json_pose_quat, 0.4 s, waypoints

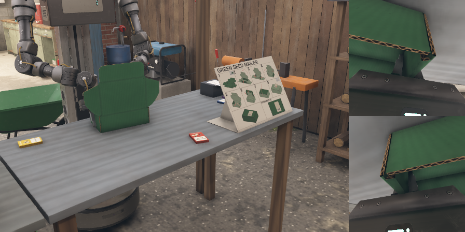R 535 -129 21, 41 -2 -91, 7 100 0, 9. L 554 100 25, 43 -3 -90, 7 100 0, 19. Base. Camera 1937 -593 574, -79 50 -34, 54 84 -2
{"right": {"position": [0.535, -0.129, 0.021], "rotation": [0.210, 0.033, 0.977, -0.005], "gripper": 0.009}, "left": {"position": [0.554, 0.100, 0.025], "rotation": [0.221, 0.032, 0.975, -0.008], "gripper": 0.019}, "base": [0.000, 0.000, 0.000]}

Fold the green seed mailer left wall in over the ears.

{"right": {"position": [0.537, -0.129, 0.018], "rotation": [0.220, 0.030, 0.975, -0.006], "gripper": 0.007}, "left": {"position": [0.555, 0.101, 0.028], "rotation": [0.225, 0.031, 0.974, -0.008], "gripper": 0.009}}
